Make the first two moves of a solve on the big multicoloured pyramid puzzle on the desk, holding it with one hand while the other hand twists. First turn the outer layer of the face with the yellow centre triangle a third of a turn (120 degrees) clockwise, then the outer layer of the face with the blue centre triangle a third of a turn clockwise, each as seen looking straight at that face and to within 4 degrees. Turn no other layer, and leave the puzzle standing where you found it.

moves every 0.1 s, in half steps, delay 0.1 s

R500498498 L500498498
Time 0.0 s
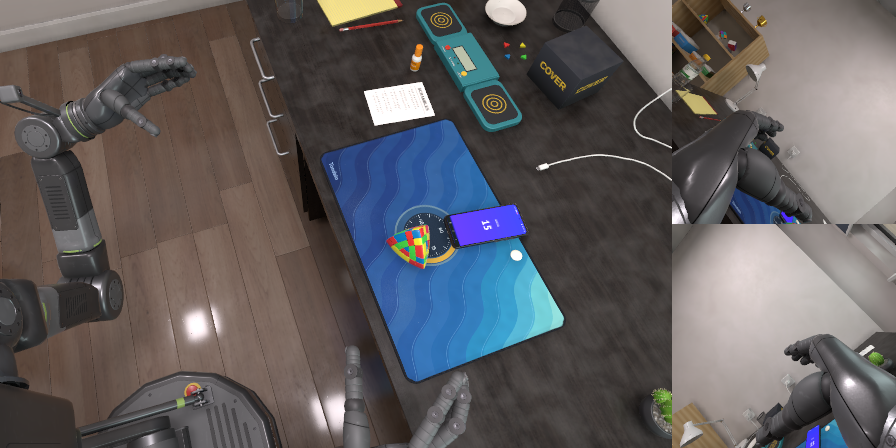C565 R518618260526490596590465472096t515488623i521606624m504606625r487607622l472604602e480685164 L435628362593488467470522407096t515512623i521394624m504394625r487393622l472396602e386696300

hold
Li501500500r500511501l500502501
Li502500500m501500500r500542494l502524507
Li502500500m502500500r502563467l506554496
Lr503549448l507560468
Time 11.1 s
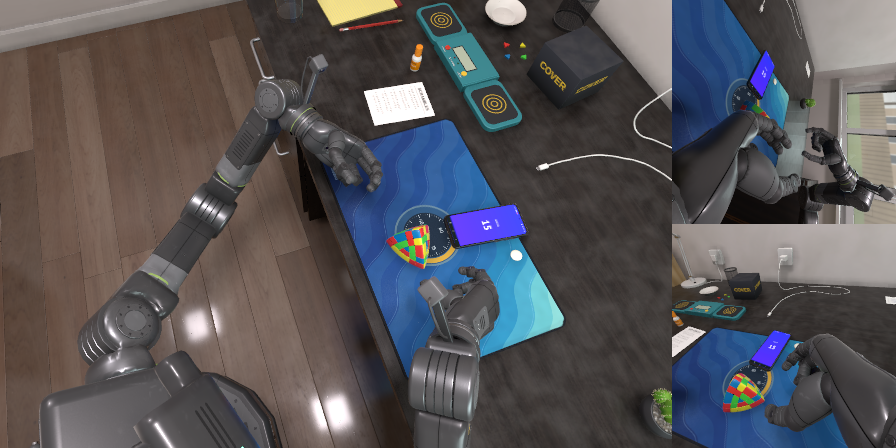C565 R545659299480576561594498533033t515514625i515580625m506543574r490540566l479539560e529672198 L515654337524480405421440493034t515478625i524429625m507429625r490460566l479461560e436703351

L553516442505522536500e546446507
L548518445508518537500e544442503
L541518454508514537500e537442502
L534516460510512537500e535438501
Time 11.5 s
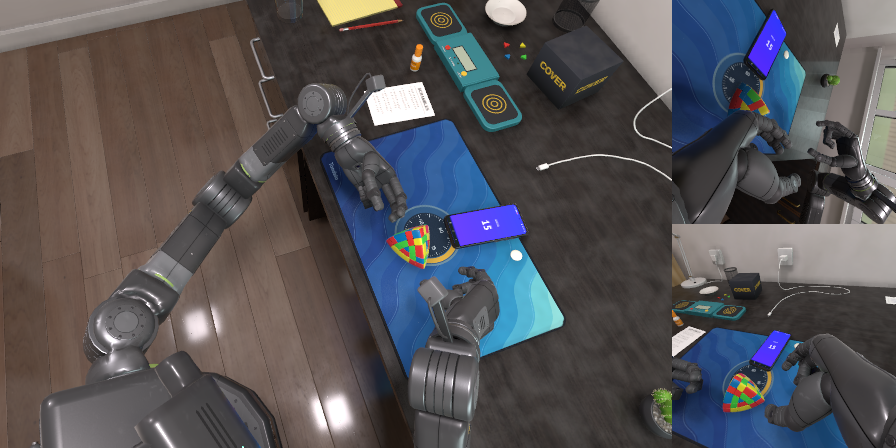C565 R545660299480576561594498533033t515514625i515580625m506543574r490540566l479539560e529672198 L525658326513487402437422501034t515478625i524429625m507429625r490460566l479461560e444692352

L530518469512508536500e531440502
L526518476514506536500e529438500
L519516486513502534500e524438499
L515512495513500534500e520438496
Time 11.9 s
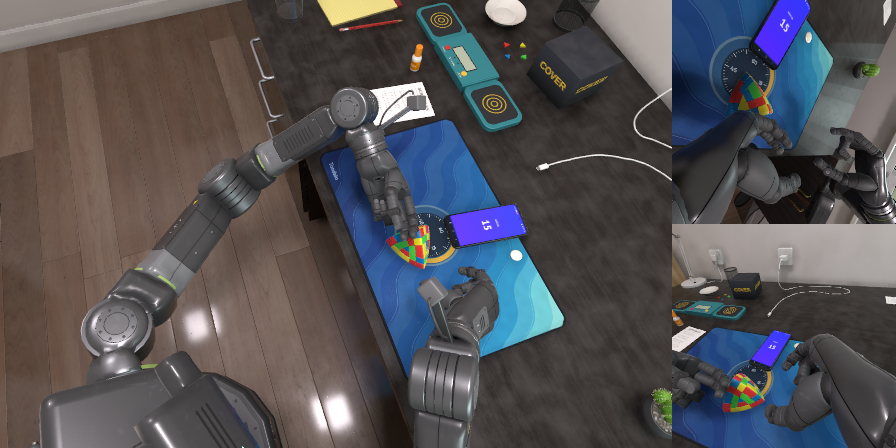C565 R545660299480576561594498533033t515514625i515580625m506543574r490540566l479539560e529672198 L530663321509497400457410498034t515478625i524429625m507429625r490460566l479461560e449680353

L509510502515496532500e517440494
L506508511517494531500e515440493
L503504516516492527500e511444494
L501502522516488527500e509446494
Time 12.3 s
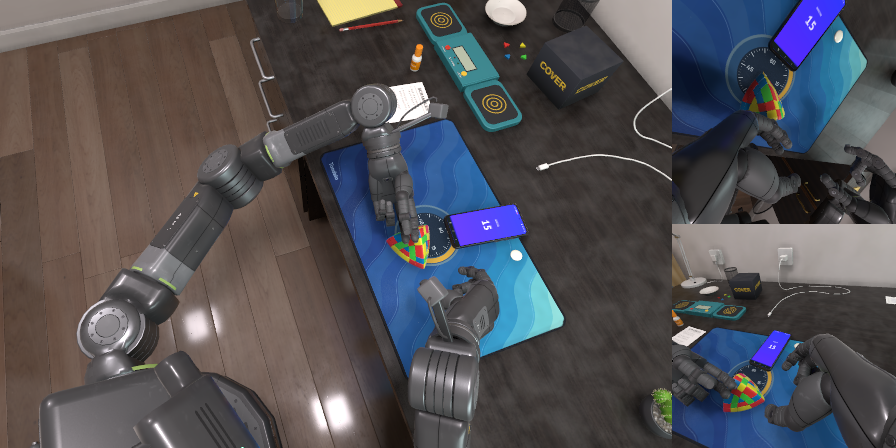C565 R545659299480576561594498533033t515514625i515580625m506543574r490540566l479539560e529672198 L532665323511509401478403488034t515478625i524429625m507429625r490460566l479461560e451668352

L497500525514488526500e502450491
L492494530513486524500e500450492
L488492531512486520500e503452493
L489490535512484518500e503458493
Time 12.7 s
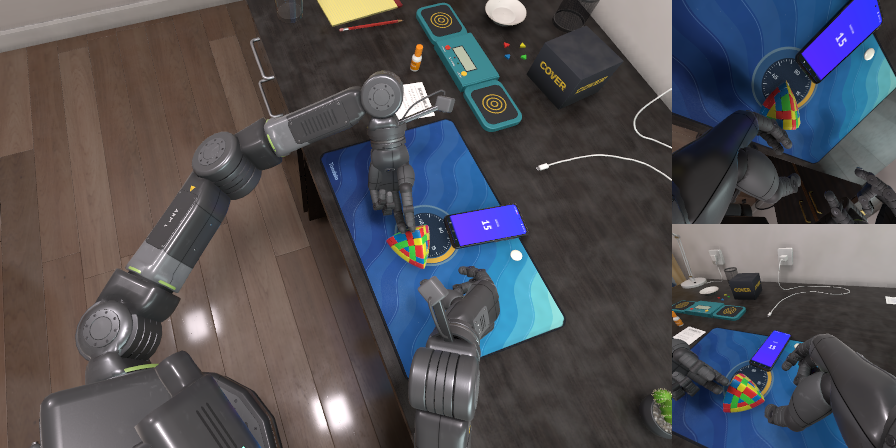C565 R545659299480576561594498533033t515514625i515580625m506543574r490540566l479539560e529672198 L532666328517520403495402479034t515478625i524429625m507429625r490460566l479461560e450659351

L489488535512484518500e504460491
L487486533512486516500e500466490
L484484532511486514500e498464490
L482486530508486511500e495470495
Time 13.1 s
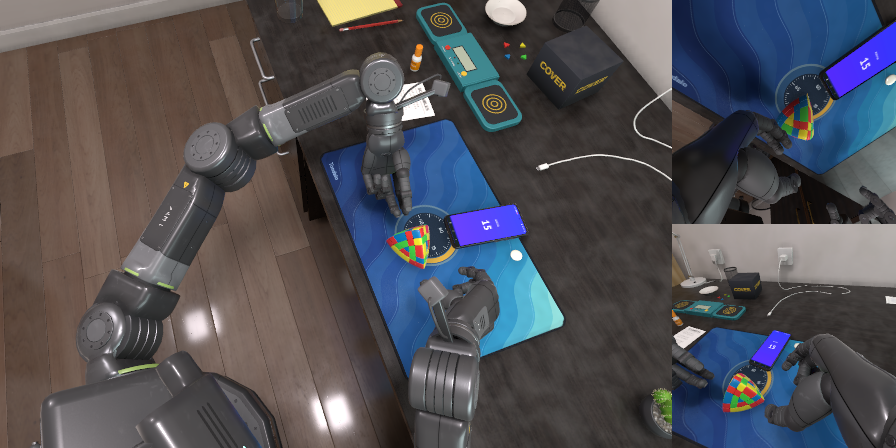C565 R545660299480576561594498533033t515514625i515580625m506543574r490540566l479539560e529672198 L530665336523529407509404472034t515478625i524429625m507429625r490460566l479461560e449651350

L483486528508486511500e499474494
L487488523506490509500e501480494
L488486521506490507500e502480491
L489486515505492505500
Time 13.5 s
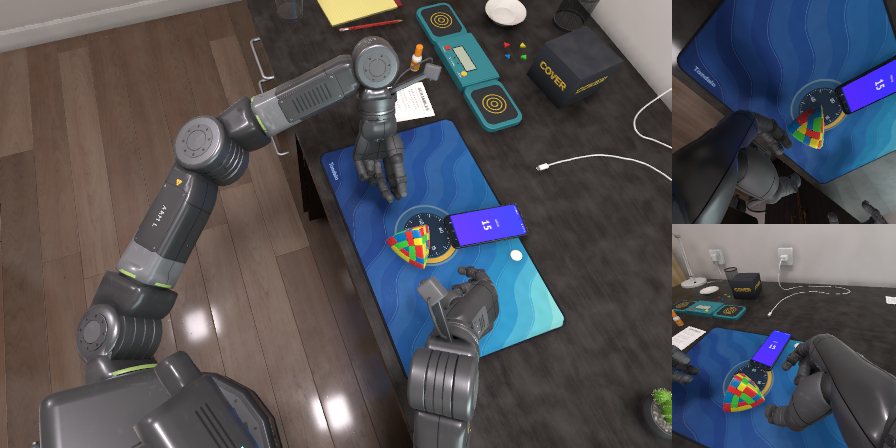C565 R545660299480576561594498533033t515514625i515580625m506543574r490540566l479539560e529672198 L528663342529535411518407469034t515478625i524429625m507429625r490460566l479461560e448646349

L488490513503494504500
L493492508503496504500
L495494503
hold
